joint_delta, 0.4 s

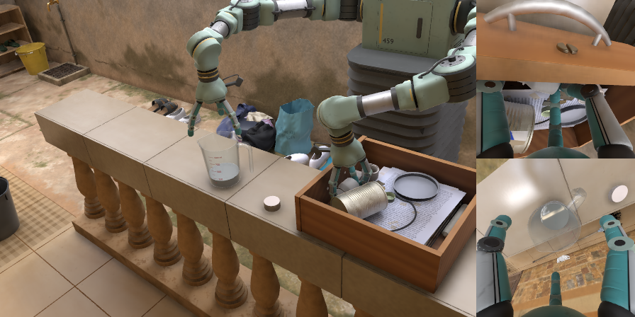R joints 98 37 -102 61 -114 105 136, 622 -332 204, 0 0 -100, 84 55 0, 142, tips 0 -82 147, 71 41 147, -71 41 147. L joints 86 11 -105 75 -118 106 -110, 508 70 73, -19 17 -97, -77 -64 4, 51, tips 0 9 146, 67 -40 147, -11 -7 147. Torso joints 290. Camera 1414 545 842, -59 -60 -55, -65 75 -12

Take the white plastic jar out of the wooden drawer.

Ri500500500m500500500 L558513509565515542485485t500497498i489506504m506497498
